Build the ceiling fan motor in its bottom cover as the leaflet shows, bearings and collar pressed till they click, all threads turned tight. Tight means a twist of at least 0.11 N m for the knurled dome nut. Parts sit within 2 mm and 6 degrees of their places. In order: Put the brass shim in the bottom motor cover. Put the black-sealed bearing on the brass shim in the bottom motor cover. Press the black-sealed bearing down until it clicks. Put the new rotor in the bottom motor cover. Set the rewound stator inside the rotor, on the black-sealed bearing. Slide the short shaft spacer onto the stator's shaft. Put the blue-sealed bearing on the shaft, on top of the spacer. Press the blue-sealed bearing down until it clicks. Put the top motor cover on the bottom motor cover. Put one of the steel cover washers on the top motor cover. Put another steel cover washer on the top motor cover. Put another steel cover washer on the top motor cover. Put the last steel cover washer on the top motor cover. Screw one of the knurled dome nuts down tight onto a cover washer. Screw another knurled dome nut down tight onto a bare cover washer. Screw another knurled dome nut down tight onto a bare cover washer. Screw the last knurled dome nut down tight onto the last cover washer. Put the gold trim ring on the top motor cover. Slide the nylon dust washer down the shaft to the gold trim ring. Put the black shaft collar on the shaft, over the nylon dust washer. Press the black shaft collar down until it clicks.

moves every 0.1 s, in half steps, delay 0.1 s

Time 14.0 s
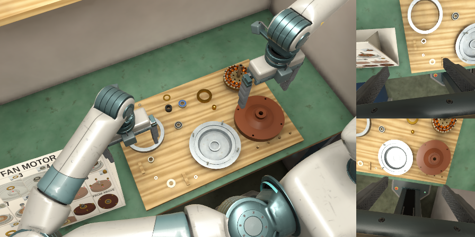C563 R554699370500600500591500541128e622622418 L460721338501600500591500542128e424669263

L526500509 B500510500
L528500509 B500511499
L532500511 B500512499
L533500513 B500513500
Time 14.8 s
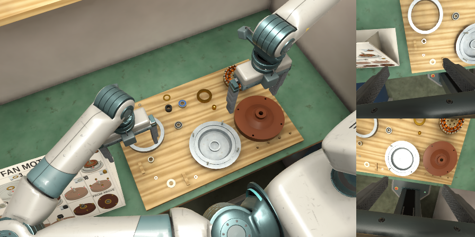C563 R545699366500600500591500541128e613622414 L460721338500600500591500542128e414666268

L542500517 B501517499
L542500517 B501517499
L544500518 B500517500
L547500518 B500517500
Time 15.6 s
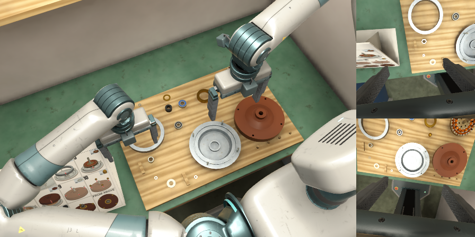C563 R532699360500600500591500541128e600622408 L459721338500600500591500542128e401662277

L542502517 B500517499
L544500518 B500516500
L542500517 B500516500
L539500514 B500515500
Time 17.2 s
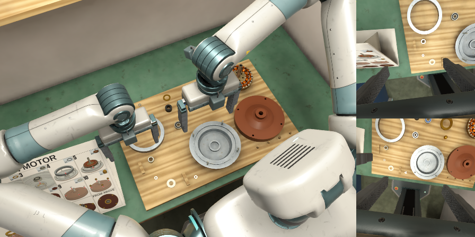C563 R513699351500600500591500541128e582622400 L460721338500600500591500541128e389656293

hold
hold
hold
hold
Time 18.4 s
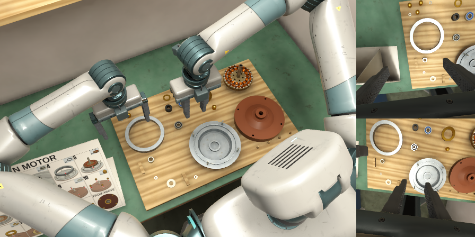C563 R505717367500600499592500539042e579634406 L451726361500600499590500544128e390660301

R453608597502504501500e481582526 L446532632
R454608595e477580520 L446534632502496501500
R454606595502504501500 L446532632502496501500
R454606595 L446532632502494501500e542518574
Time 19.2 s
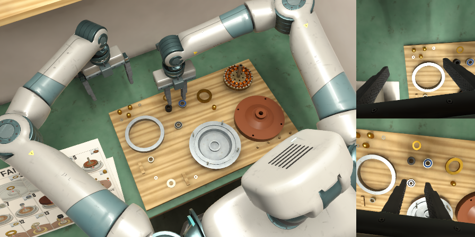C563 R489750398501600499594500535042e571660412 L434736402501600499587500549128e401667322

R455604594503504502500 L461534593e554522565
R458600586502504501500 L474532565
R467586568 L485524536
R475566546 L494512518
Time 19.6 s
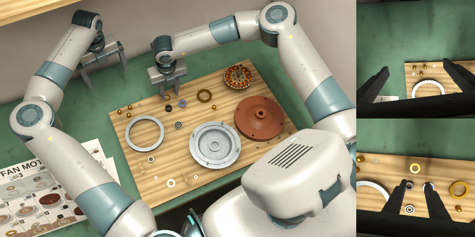C563 R483767413501600499594500533042e564672411 L428741417500600499586500550128e410670333

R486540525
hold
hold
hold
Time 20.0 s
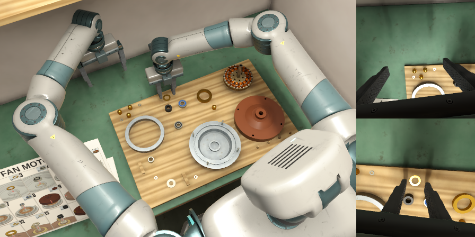C563 R480773417500600499594500533042e560679410 L427742418500600500586500550128e411671335

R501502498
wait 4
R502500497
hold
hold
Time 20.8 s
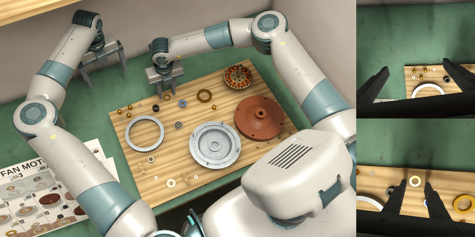C563 R480773417500600500594500533042e560679410 L427742418500600500586500550128e411671335

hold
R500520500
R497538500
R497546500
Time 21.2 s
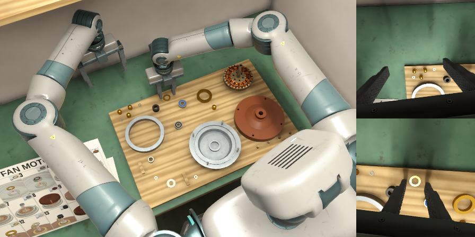C563 R480774417500600500594500533042e560679410 L427742418500600500586500550128e411671335

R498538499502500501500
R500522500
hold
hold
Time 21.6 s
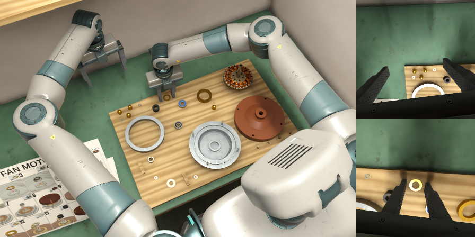C563 R480780417500600500594500533042e559683409 L427742418500600500586500550128e411671335

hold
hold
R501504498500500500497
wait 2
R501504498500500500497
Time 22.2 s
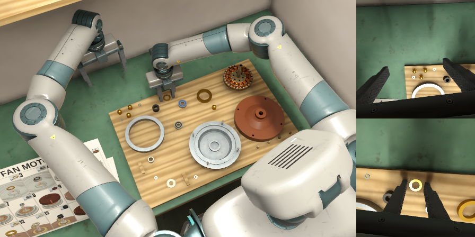C563 R480780417500600500594500533039e559684409 L427742418500600500586500550128e411671335

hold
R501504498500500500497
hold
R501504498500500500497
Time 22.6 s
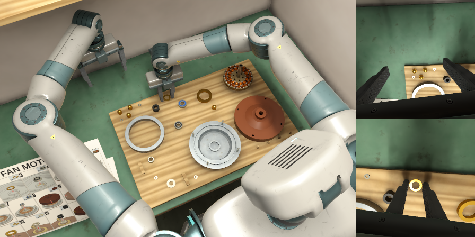C563 R480780417500600500594500533033e559684409 L427742418500600500586500550128e411671335

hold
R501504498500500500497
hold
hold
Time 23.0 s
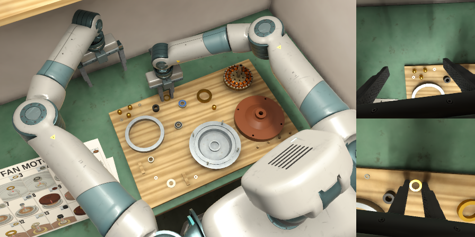C563 R480780417500600500594500533029e559684409 L427742418500600500586500550128e411671335

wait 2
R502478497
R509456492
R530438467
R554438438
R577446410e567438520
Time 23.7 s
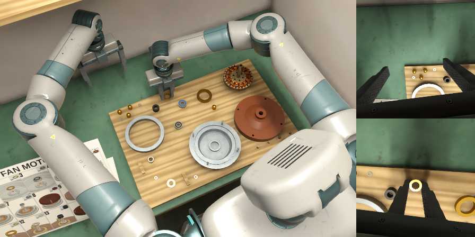C563 R481775416500600500594500533029e561680410 L427742418500600500586500550128e411671335

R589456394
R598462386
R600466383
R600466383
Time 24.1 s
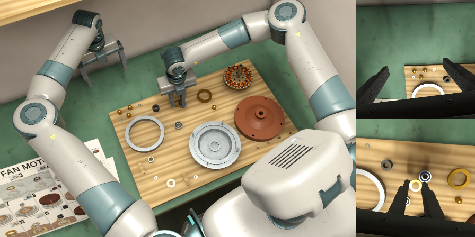C563 R491768404499600501594500533029e572671413 L427742418500600500586500550128e411671335

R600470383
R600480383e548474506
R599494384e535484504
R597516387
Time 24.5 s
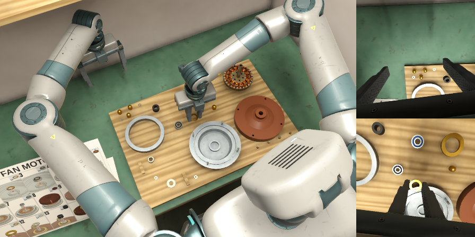C563 R508762384499600501594500533029e581666415 L427742418500600500586500550128e411671335

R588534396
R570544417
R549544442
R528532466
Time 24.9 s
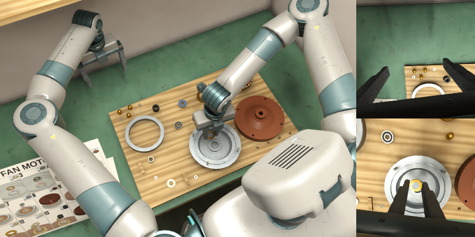C563 R521765369499600501594500533029e584668415 L427742418500600500586500550128e411671335

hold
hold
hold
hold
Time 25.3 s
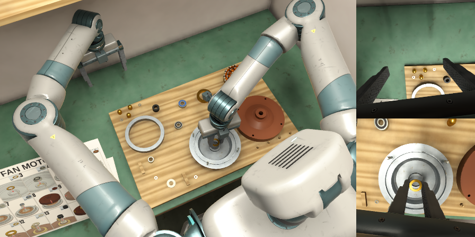C563 R525769363500600500594500533029e584671416 L427742418500600500586500550128e411671335

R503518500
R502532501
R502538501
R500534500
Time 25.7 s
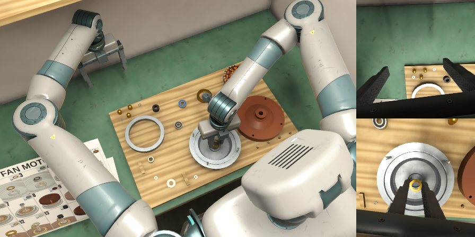C563 R526772363500600500594500533029e584673416 L427742418500600500586500550128e411671335

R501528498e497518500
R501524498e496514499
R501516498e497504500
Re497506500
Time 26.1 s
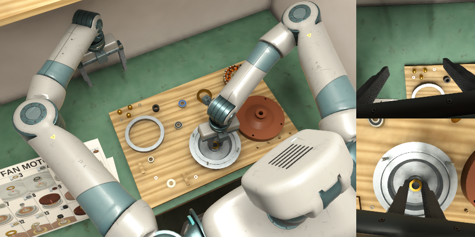C563 R526776364500600500594500533029e583676416 L427742418500600500586500550128e411671335

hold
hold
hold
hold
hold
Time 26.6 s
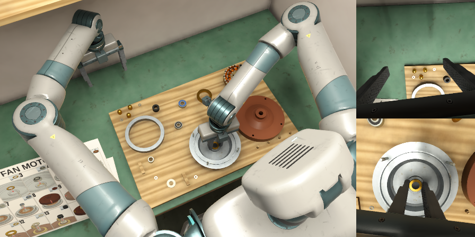C563 R526777364500600500594500533029e583677416 L427742418500600500586500550128e411671335

hold
hold
hold
hold
R501502498500500500508
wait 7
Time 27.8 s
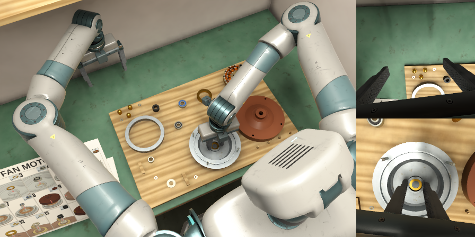C563 R525777364500600500594500533037e583677416 L427742418500600500586500550128e411671335

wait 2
R501478498
R496454502
R476426515
R453414530500500500509
R421426548
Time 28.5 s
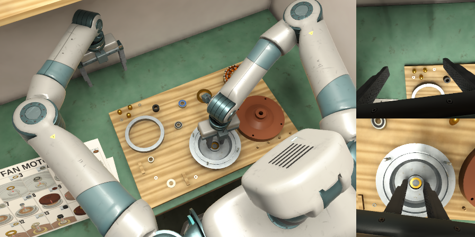C563 R525772364500600500594500533037e584673416 L427742418500600500586500550128e411671335

R399446562e460454490
R384474571
R380498573
R387526571
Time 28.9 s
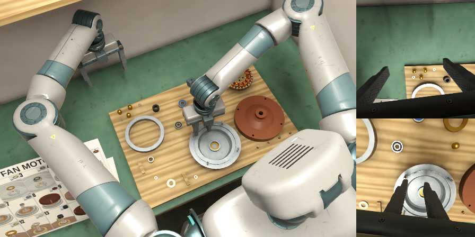C563 R511762373500600500594500533037e578665414 L427742418500600500586500550128e411671335

R403550563
R429560544
R456558529
R478542513
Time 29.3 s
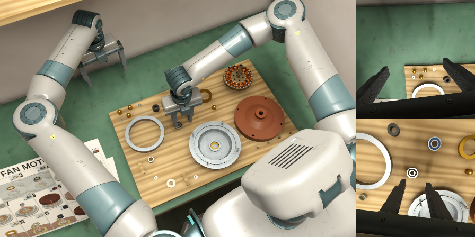C563 R494767383501600499594500533046e568670412 L427742418500600500586500550128e411671335

hold
hold
hold
hold
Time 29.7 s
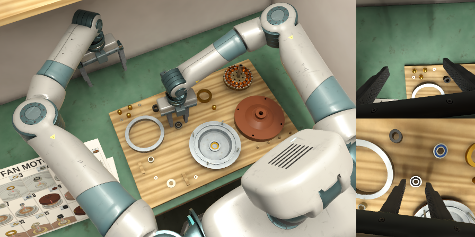C563 R492772385500600500594500533046e566674412 L427742418500600500586500550128e411671335

hold
R503516500
R503530500
R503538500
R500536500
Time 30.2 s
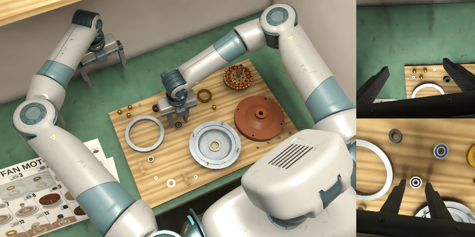C563 R492774385500600500594500533046e566675412 L427742418500600500586500550128e411671335

R501526498
hold
hold
hold
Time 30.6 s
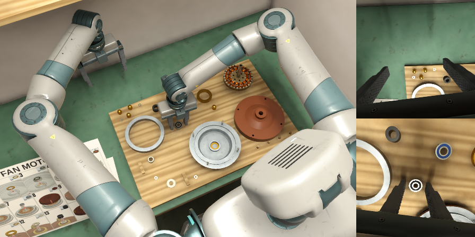C563 R492778385500600500594500533046e565678412 L427742418500600500586500550128e411671335

hold
R501500498502500501460
R501500498502500501460
R500500500500500500469
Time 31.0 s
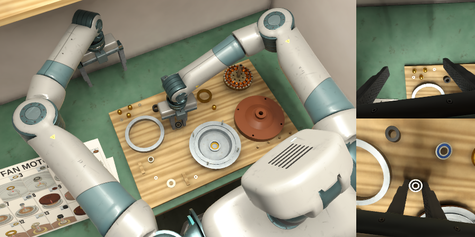C563 R492778385500600500594500533031e565679412 L427742418500600500586500550128e411671335

R500500500500500500500e497492500
R503488500
R506468495
R520440487
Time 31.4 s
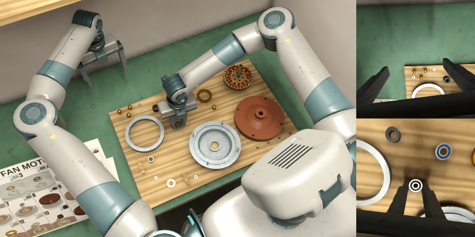C563 R492778385500600500594500533030e565678412 L427742418500600500586500550128e411671335

R538416473
R562408461
R585418446
R603442432
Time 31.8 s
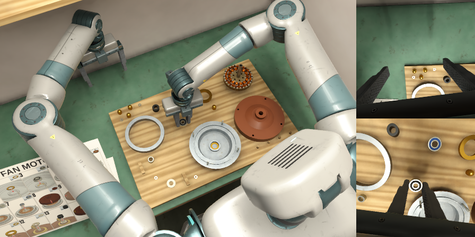C563 R497765381499600501594500533030e569669413 L427742418500600500586500550128e411671335

R614472425e564470511
R618504423e557492510
R612530427
R594546438
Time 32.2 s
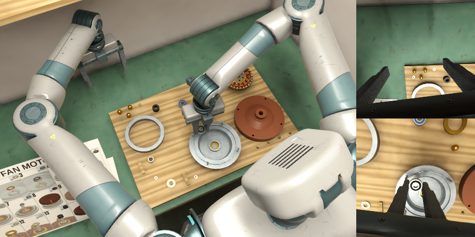C563 R514761370499600501594501533030e579663414 L427742418500600500586500550128e411671335

R568550456
R540540473
R521526486
hold
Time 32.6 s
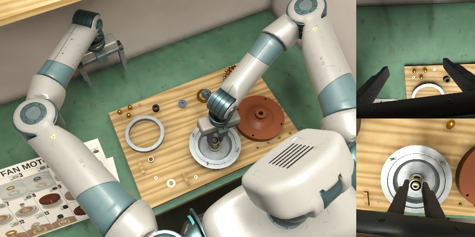C563 R525768364500600500594500533030e584669415 L427742418500600500586500550128e411671335

hold
hold
hold
R501518498
R501534498
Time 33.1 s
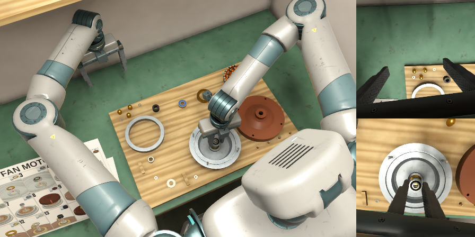C563 R526768363500600500594500533030e584670416 L427742418500600500586500550128e411671335

R501542498
R501538498
R501530498
R500526497
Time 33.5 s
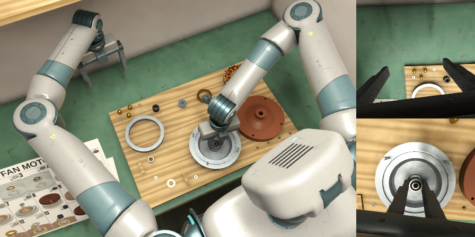C563 R526774363500600500594500533030e584675416 L427742418500600500586500550128e411671335

R501518498
hold
R501506498
hold
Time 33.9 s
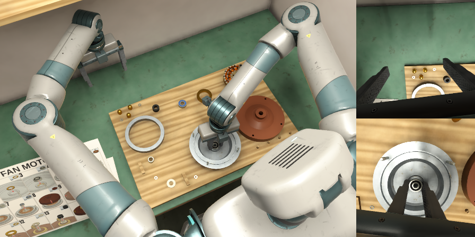C563 R525777363500600500594500533030e583677416 L427742418500600500586500550128e411671335

hold
R501502498
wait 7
R501502498500500500510
R501502498500500500508
hold
hold
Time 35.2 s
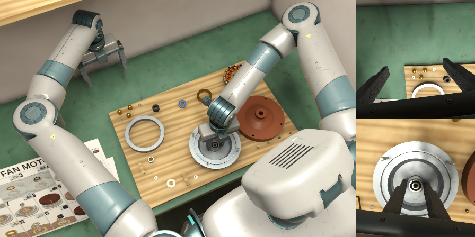C563 R526777363500600500594500533038e583677416 L427742418500600500586500550128e411671335

R501498498
R501490498
R501484498
hold
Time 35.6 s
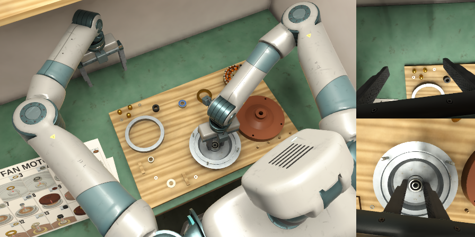C563 R526776363500600500594500533038e583677416 L427742418500600500586500550128e411671335

hold
hold
R501500498500500500483
hold
